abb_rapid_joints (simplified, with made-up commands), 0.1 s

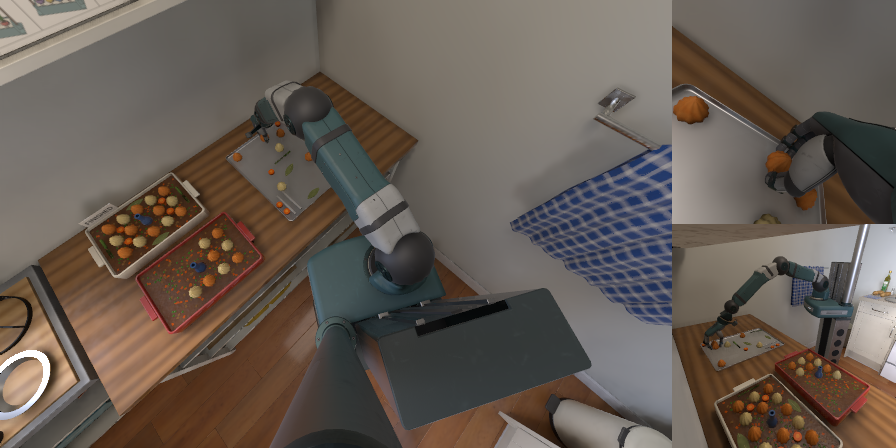R joints -21 66 65 11 2, 738 279 39, 1 2 -100, 94 34 1, 29, tips 15 24 124, 21 69 125, 3 68 125. Torso joints 644. Base. Camera -6 159 790, 35 -9 -93, -25 -97 0
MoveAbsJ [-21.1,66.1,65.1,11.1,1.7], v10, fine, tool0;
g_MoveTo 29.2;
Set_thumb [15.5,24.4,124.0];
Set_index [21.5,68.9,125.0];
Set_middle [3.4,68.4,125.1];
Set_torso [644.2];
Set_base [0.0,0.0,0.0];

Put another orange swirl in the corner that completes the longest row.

MoveAbsJ [-21.1,63.9,66.0,12.4,1.7], v150, fine, tool0;
g_MoveTo 14.5;
Set_thumb [16.1,39.8,120.3];
Set_index [21.0,60.4,122.9];
Set_middle [4.5,61.4,123.2];
